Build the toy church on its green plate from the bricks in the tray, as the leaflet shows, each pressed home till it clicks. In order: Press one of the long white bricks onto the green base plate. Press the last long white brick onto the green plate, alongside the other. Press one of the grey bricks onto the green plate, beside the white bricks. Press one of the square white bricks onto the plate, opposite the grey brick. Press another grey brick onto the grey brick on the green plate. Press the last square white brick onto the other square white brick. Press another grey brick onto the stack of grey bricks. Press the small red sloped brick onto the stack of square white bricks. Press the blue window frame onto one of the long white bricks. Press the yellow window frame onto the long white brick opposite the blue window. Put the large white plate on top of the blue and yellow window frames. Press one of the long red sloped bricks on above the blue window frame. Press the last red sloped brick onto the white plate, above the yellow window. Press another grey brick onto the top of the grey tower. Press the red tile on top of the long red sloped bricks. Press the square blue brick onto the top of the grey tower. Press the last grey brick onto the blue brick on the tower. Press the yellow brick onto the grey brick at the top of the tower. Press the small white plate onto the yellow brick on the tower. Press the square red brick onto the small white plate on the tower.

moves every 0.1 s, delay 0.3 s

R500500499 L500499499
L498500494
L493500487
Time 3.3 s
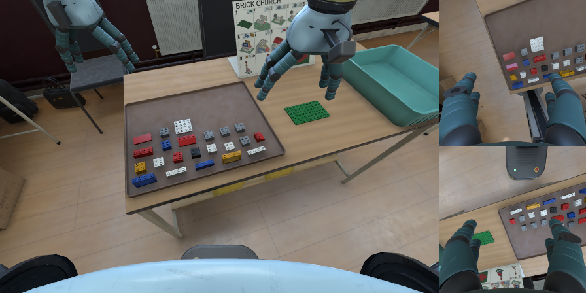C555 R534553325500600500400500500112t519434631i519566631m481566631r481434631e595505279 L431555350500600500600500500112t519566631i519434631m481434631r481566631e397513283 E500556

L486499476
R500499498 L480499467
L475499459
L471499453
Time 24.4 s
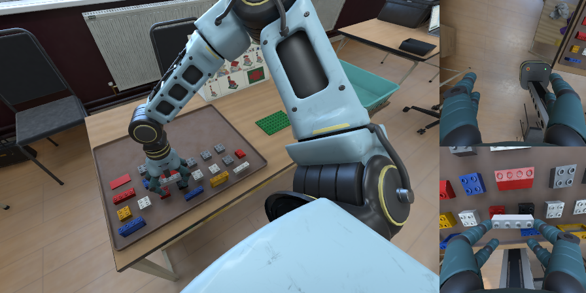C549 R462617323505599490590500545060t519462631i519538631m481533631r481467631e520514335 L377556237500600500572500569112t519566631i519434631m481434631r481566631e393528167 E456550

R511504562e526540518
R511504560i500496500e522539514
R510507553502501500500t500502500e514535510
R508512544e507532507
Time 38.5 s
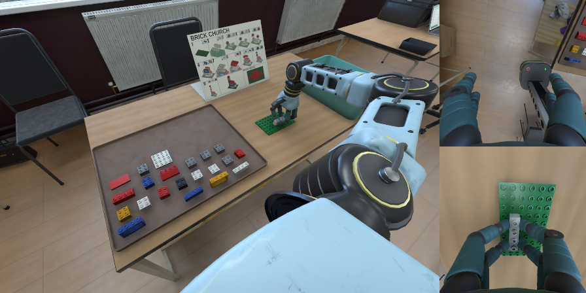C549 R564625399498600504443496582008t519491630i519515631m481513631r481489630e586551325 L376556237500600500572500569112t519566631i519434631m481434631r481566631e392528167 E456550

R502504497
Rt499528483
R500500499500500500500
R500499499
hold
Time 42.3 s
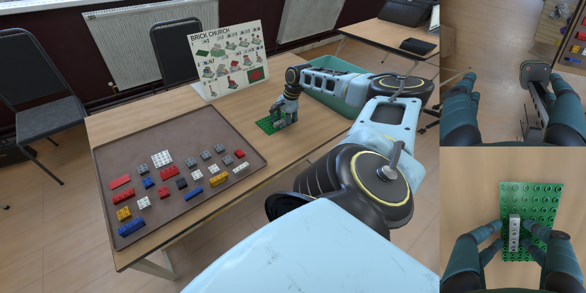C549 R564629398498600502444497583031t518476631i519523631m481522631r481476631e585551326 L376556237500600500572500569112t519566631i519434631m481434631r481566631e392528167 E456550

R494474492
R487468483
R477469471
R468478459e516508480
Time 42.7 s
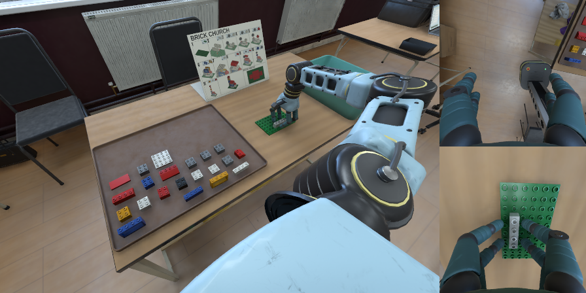C549 R564626398498600503444497583028t518478631i519522631m481522631r481478631e585551325 L376556237500600500572500569112t519566631i519434631m481434631r481566631e392528167 E456550

R461488451499499499500e514508481
R458497447e510508485
R456502446e508504488
R456504446498499500500e505503492
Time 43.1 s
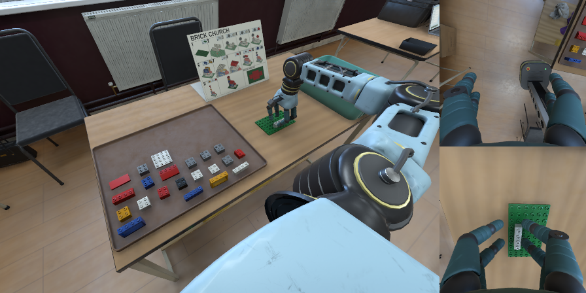C549 R556617388499600503444496583028t518478631i519522631m481522631r481478631e591553319 L376556237500600500572500569112t519566631i519434631m481434631r481566631e392528167 E456550

R456504445e502503496
R457504445
R457504446498499500500
R458504447
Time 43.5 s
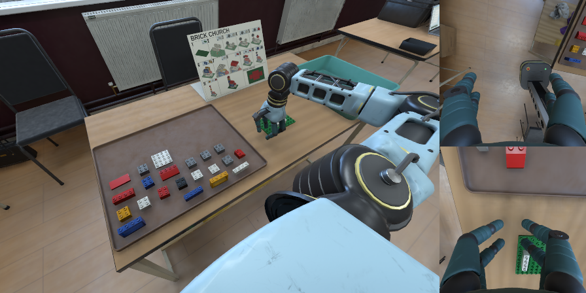C549 R541617371500600503443498582028t518478631i519522631m481522631r481478631e594555314 L376556237500600500572500569112t519566631i519434631m481434631r481566631e392528167 E456550

R461504450
R466504456498500501500
R472505464
R479505473
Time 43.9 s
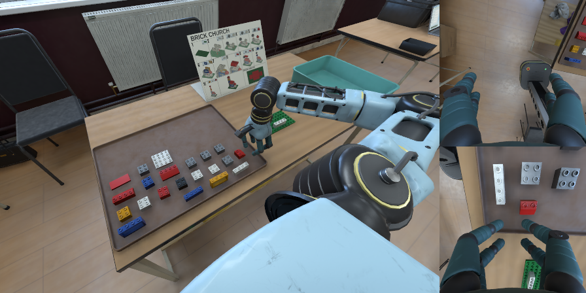C549 R527619353501600502442499582028t518478631i519522631m481522631r481478631e593554315 L376556237500600500572500569112t519566631i519434631m481434631r481566631e392528167 E456550

R487505482
R494503490
hold
hold
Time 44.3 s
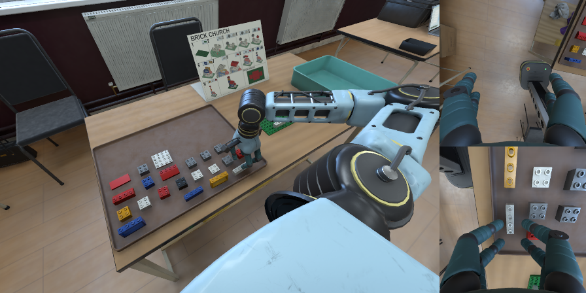C549 R517620342500600501442499582028t518478631i519522631m481522631r481478631e590553320 L376556237500600500572500569112t519566631i519434631m481434631r481566631e392528167 E456550

R500500499
hold
R500501499t500501500i500499500m500499500r500501500
R501506499t500507498i500489497m500489497r500511497
R501512498t500503500i500497500m500497500r500503500
R501516498t500509497i500486495m500486495r500514495
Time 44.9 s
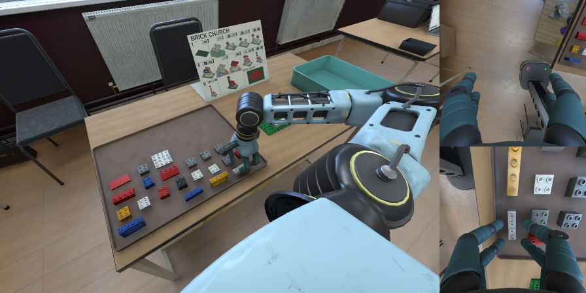C549 R516621340500600500442500582027t518478631i519522631m481522631r481478631e589552321 L376556237500600500572500569112t519566631i519434631m481434631r481566631e392528167 E456550

R501516499t500498501i500501501m500502501r500498501
R501514499t500498501i500503501
R501511500
R501507499i500504501
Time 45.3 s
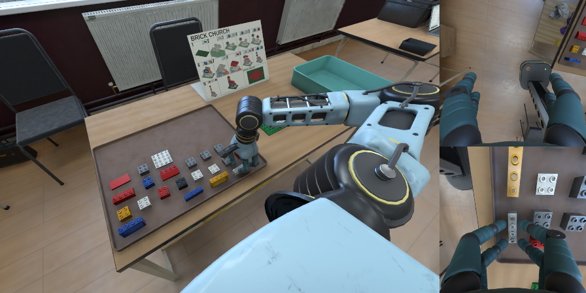C549 R516624340500600500442500582016t518483630i519515630m481515630r481485630e589552322 L376556237500600500572500569112t519566631i519434631m481434631r481566631e392528167 E456550

hold
R500500499
hold
hold
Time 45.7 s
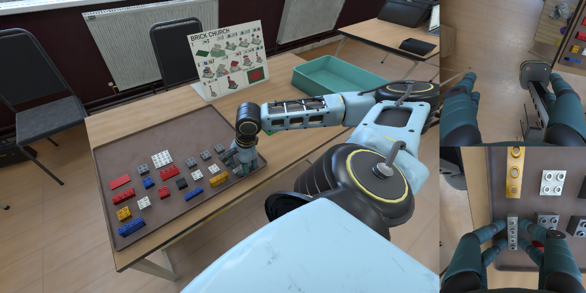C549 R516629340500600500442500582020t518482631i519517631m481517631r481482631e588552323 L376556237500600500572500569112t519566631i519434631m481434631r481566631e392528167 E456550

Rt500505500i500496500m500496500r500504500
hold
Rt500505500i500496500m500496500r500504500
Rt500505500i500496500m500496500r500504500
Rt500505498i500492497m500492497r500508497
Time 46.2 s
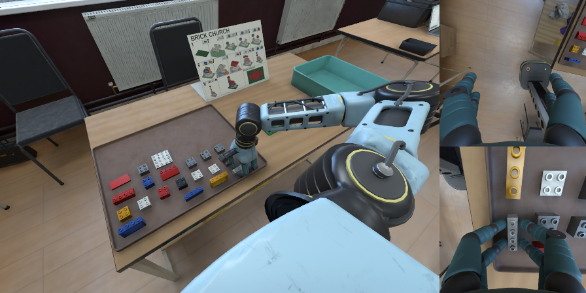C549 R516629340500600500442500582017t518484631i519517631m481516631r481483631e588552323 L376556237500600500572500569112t519566631i519434631m481434631r481566631e392528167 E456550

Rt500517491i500474486m500474486r500526486
Rt500527483i500460471m500461472r500539472
Rt500529481i500457467m500458467r500541468
R501496499t500528482
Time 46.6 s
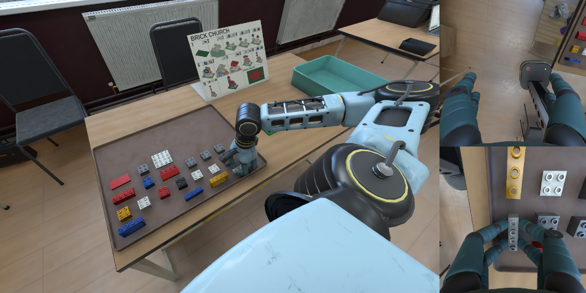C549 R516629340500600500442500582010t518488630i519514631m481513631r481487630e588552323 L376556237500600500572500569112t519566631i519434631m481434631r481566631e392528167 E456550

R501490499r500540469
R501482500t500527483
R500476500e505504494
R500478499
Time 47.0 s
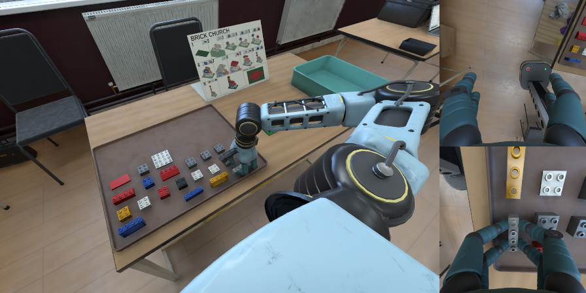C549 R516628340500600500442500582008t518489629i519513630m481513630r481488630e588552323 L376556237500600500572500569112t519566631i519434631m481434631r481566631e392528167 E456550

R500486499
hold
hold
hold
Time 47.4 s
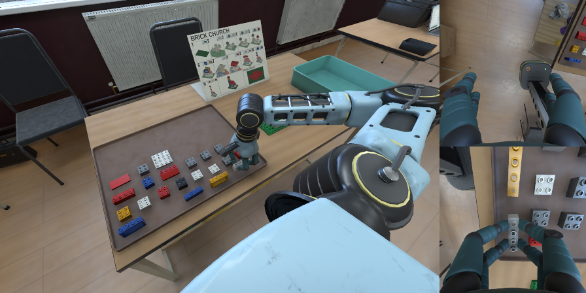C549 R516621340499600500442499582008t518489630i519513630m481513630r481488630e589553321 L376556237500600500572500569112t519566631i519434631m481434631r481566631e392528167 E456550

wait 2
R505496506
R510494515
R518495529
R525498540
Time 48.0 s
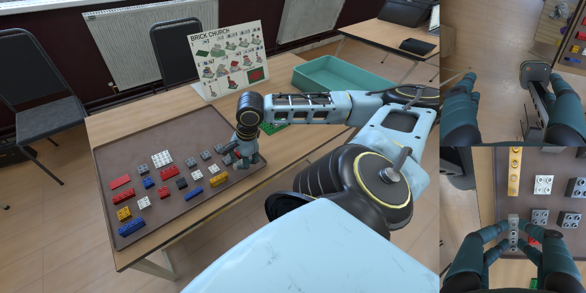C549 R516620340500600500442500582008t518489630i519513630m481513630r481488630e590553321 L376556237500600500572500569112t519566631i519434631m481434631r481566631e392528167 E456550

R531500550501501500500
R535500556
R537500559e499501501
R537500559502501500500e496501505
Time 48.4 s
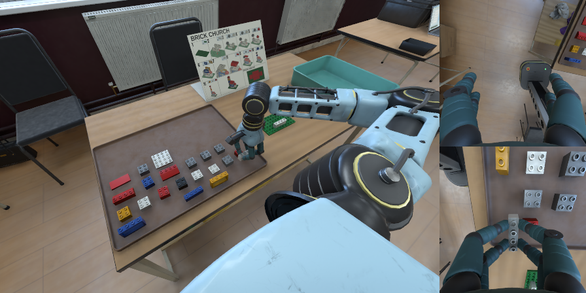C549 R522619350499600500442500582008t518489630i519513630m481513630r481488630e591553319 L376556237500600500572500569112t519566631i519434631m481434631r481566631e392528167 E456550

R537501559502502500500e493499509
R537501559e490495513
R537500560502501500500e486494516
R537500560503501500500
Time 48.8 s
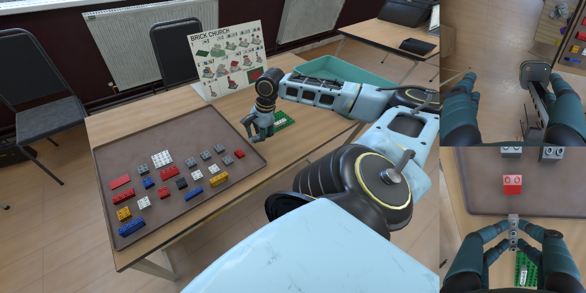C549 R536619373499600500444499583008t518489629i519513630m481513630r481488630e591553319 L376556237500600500572500569112t519566631i519434631m481434631r481566631e392528167 E456550

R536500558
R534502555
R529506547
R523511538502501499500
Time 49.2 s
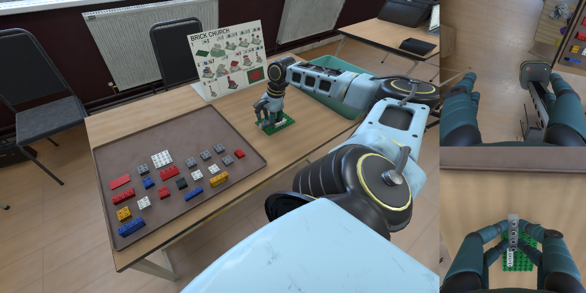C549 R547620391498600501445498583008t518489629i519513630m481513630r481488630e587552324 L376556237500600500572500569112t519566631i519434631m481434631r481566631e392528167 E456550

R515515524
R508516513
R503512504
R501506501
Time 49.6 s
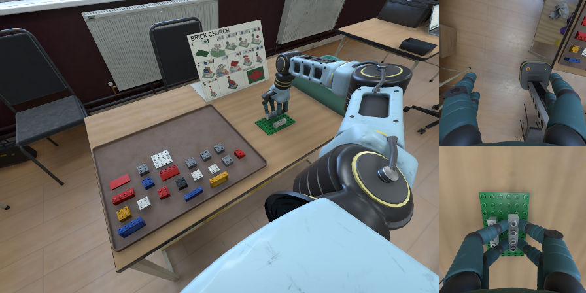C549 R556623406498600501445498584008t518489629i519513630m481513630r481488630e577549332 L376556237500600500572500569112t519566631i519434631m481434631r481566631e392528166 E456550

hold
hold
hold
R500500499501500500500t500526484i500458466m500458467
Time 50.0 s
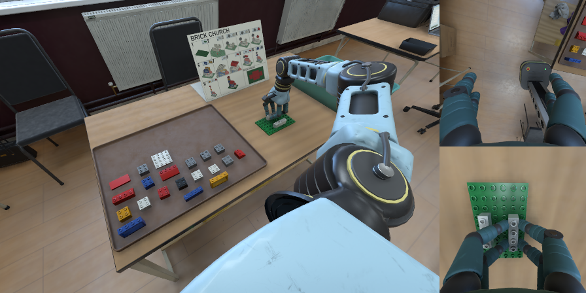C549 R558626408499600503446497584008t518489629i519513630m481513630r481488630e573549335 L376556237500600500572500569112t519566631i519434631m481434631r481566631e392528166 E456550

R500501499
R500502498
R500502498
R500502499
R500501499
